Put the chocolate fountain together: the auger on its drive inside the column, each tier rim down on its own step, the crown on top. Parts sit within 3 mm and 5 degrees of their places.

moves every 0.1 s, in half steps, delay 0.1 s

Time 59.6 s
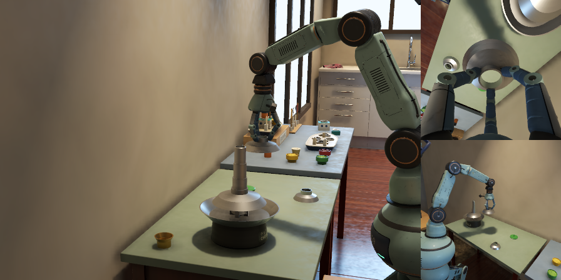C512 R543587683500600501402500519042t500472646i525514647m475514647e611497634

R464446413500490500500
R463448411500490500500
R462456409497490500500
R462468407497492500500
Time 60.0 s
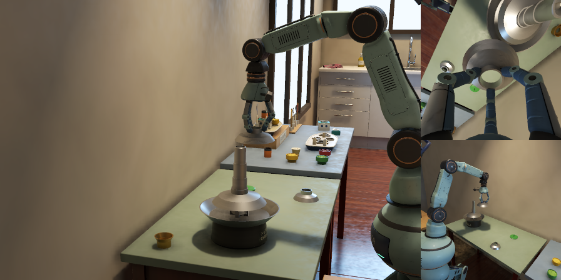C512 R535575663500600501401500511042t500472646i525514647m475514647e613495628

R460486405498492499500i484493494m515493494
R460504402500490500500
R464522413499492502500
R470530427497494500500
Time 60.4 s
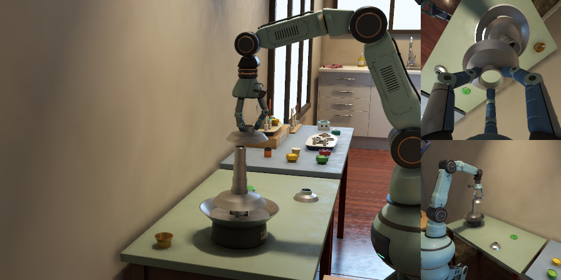C512 R527574642500600501400500505042t500472646i525515647m475514647e610496625

R481528452497494500500
R488520471
R495508488
hold
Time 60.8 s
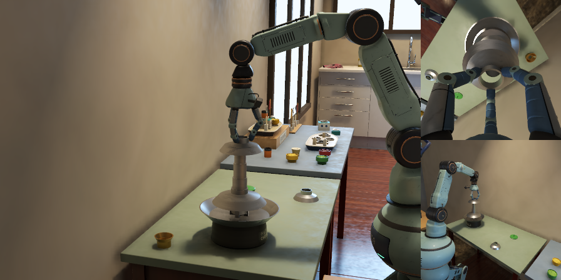C512 R523579632500600500400500502041t500472646i525515647m475514647e608497624

hold
hold
hold
R500508500500500503500
